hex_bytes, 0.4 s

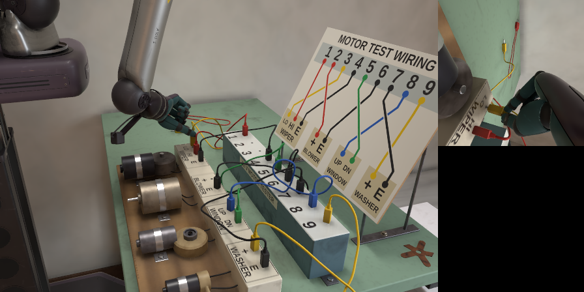R -71 391 908, 73 64 24, -31 0 95, 0, tips 15 38 125, 16 53 126, 6 44 69, -10 40 61, -21 40 55. Base. Camera 489, 0 43 90, 100 0 0

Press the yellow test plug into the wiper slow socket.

86280584F800800800FFF8008008008008008008008017D88018067DA7F980C7E2800800800
